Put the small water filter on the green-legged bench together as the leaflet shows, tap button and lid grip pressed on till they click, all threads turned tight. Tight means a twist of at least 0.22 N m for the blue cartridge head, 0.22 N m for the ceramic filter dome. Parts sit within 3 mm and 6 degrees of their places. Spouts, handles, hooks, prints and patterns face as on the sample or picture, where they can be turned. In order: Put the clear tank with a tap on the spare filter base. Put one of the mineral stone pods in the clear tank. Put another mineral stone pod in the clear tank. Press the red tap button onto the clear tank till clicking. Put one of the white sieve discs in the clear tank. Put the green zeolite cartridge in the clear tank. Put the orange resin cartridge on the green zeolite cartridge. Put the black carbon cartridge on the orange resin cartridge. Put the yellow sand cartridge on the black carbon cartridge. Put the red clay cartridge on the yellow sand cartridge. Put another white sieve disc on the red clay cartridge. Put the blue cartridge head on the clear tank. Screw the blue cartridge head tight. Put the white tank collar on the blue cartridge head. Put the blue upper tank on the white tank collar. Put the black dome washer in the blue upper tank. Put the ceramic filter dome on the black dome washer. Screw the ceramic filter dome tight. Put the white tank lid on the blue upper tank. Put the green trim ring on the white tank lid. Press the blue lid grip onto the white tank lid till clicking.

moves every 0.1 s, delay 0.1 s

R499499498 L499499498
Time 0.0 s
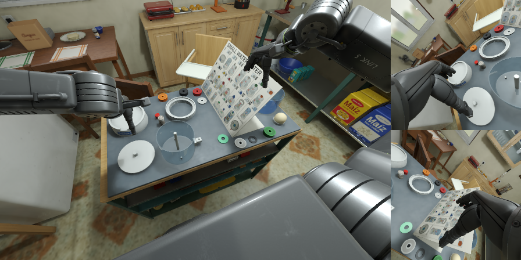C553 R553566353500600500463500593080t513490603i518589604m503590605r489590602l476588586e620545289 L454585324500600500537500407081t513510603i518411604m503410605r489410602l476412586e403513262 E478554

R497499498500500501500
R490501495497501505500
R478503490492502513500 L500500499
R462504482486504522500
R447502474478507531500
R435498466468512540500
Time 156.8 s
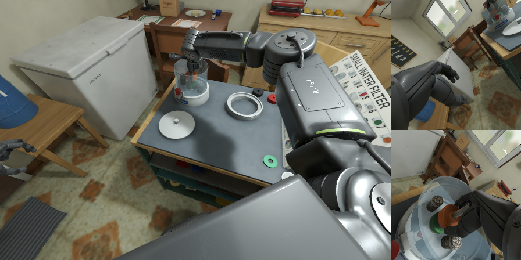C553 R501598404500600502507498600045t513510604i520568605m505567605r491536547l482535543e557541331 L386591293501595531496531405040t513487604i520434605m505435605r492466556l482468550e384552183 E478554

hold
Rt501521496i498487498m501492498
Rt500507500i499496500m501497500
R501500499t500499500i500501500m500501500
Rt500499500m500501500
Rt500499500i500502500m500502500
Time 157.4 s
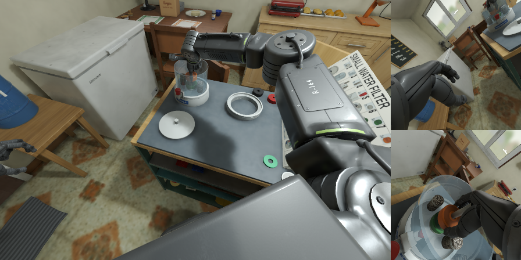C553 R501598404499600502507498600048t513508605i520569605m505568605r491536547l482535543e557541331 L386591293501595531496531405040t513487604i520434605m505435605r492466556l482468550e384552183 E478554

Rt500498500i500502500m500502500
Rt500494500i500506500m500506500r500499501l500500501
Rt500491500i500510500m500511500r500500503l501498502
Rt500491500i500510500m500511500r500499504l500499504
Ri500506500m501507500l500499503
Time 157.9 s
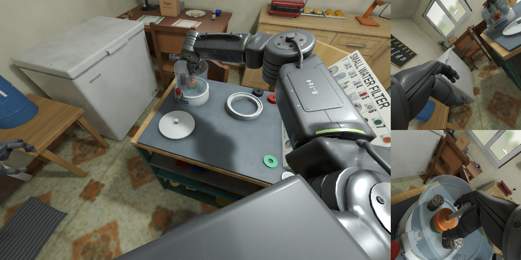C553 R501598404499600502507498600065t513500605i520578605m505577605r492536549l482533544e557541331 L386591293501595531496531405040t513487604i520434605m505435605r492466556l482468550e384552183 E478554

Rt500498500r500497504
Rr500498503l500500503
Rr500499503
hold
R501497500l501500501
R501485500r500500501
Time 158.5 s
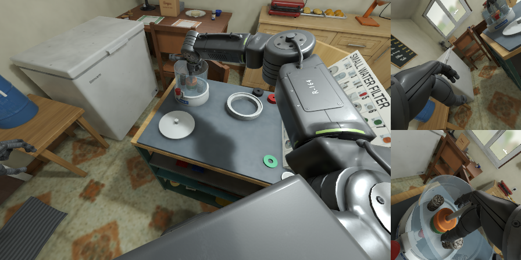C553 R501598404499600502507498600072t513497605i520582605m506582605r492533554l482533549e557541331 L386591293501595531496531405040t513487604i520434605m505435605r492466556l482468550e384552183 E478554

R501471499e499484498
R502452499l500500501
R505441498500501500500
R524448499500506500500
R547464500500511500500
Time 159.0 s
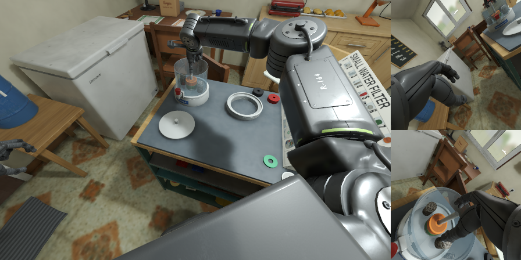C553 R501584404499600502507498600072t513497605i520582605m506582605r492533555l482533550e558534330 L386591293501595531496531405040t513487604i520434605m505435605r492466556l482468550e384552183 E478554

R567484502500514500500e540492492
R578499502499514500500e546499490
R581510502499513500500e547504488
R580519501499513500500e545510487
R577526501500513500500e540513487
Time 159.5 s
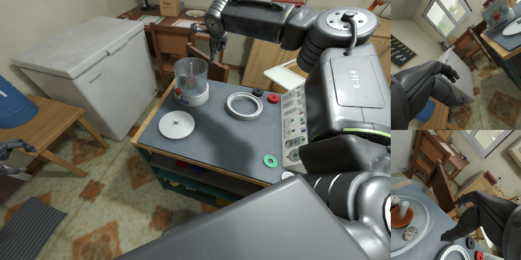C553 R528577405500600502525499597072t513497605i520582605m506582605r492533555l482533550e575531325 L386591293501595531496531405040t513487604i520434605m505435605r492466556l482468550e384552183 E478554

R575532501500513499500e535515487
R573536501499515499500
R571540501499516500500
R570543501499517500500
R568544501500517500500
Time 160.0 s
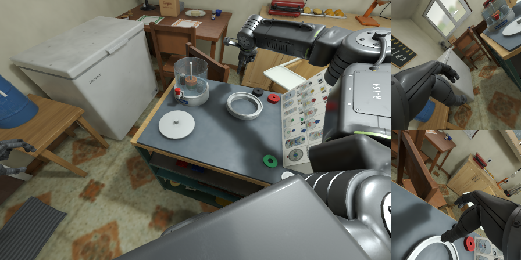C553 R561591406500600501546499589072t513497605i520582605m506582605r492533555l482533550e590537320 L386591293501595531496531405040t513487604i520434605m505435605r492466556l482468550e384552183 E478554

R561541501500515500500
R553537500500512500500e505514498
R540528500500509499500
R528520500500506499500
R516511499501504499500
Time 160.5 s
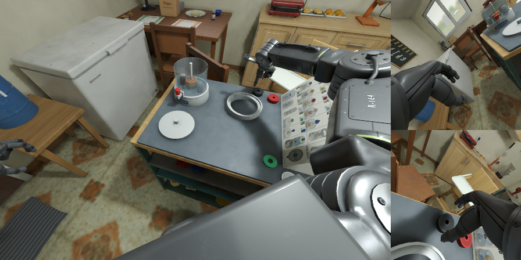C553 R586608406499600500563500578072t513497605i520582605m506582605r492533555l482533550e595545318 L386591293501595531496531405040t513487604i520434605m505435605r492466556l482468550e384552183 E478554

R507504499
hold
R500499499500500500500
hold
hold
R499507499t500503500i500497500m500497500
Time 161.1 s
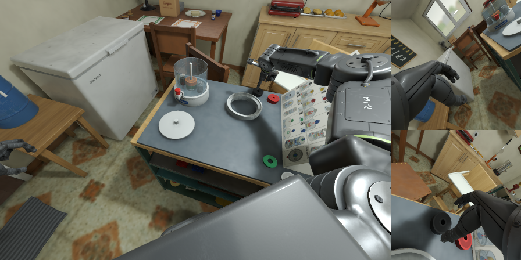C553 R590612406500600500566500575072t513497605i520582605m506582605r492533555l482533550e595546318 L386591293501595531496531405040t513487604i520434605m505435605r492466556l482468550e384552183 E478554

R499515498t500505500i500495500m500495500
R499523498m500495500
R500526498t500504500i500496500m500495500
R500524498t500504500i500495500m500495500
R499519498t500504500i500495500m500495500
